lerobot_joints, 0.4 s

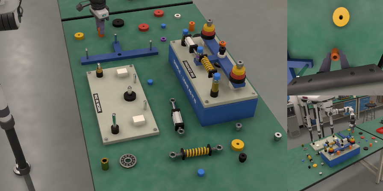R joints -70 90 91 121 91 89 129, 651 68 833, 0 1 -100, 0 100 1, 26. Torso joints 586. Base. Camera 58 -1385 1837, 36 64 -67, 87 -50 -1
{"j1.pos": -69.7, "j2.pos": 90.0, "j3.pos": 91.5, "j4.pos": 120.9, "j5.pos": 91.1, "j6.pos": 88.9, "j7.pos": 128.8, "grip.pos": 23, "t1.pos": 585.8, "forward.pos": 0.0, "left.pos": 0.0, "turn_left.pos": 0.0}

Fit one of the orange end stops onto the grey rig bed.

{"j1.pos": -69.8, "j2.pos": 89.8, "j3.pos": 91.4, "j4.pos": 120.6, "j5.pos": 90.7, "j6.pos": 88.9, "j7.pos": 129.2, "grip.pos": 0, "t1.pos": 585.8, "forward.pos": 0.0, "left.pos": 0.0, "turn_left.pos": 0.0}
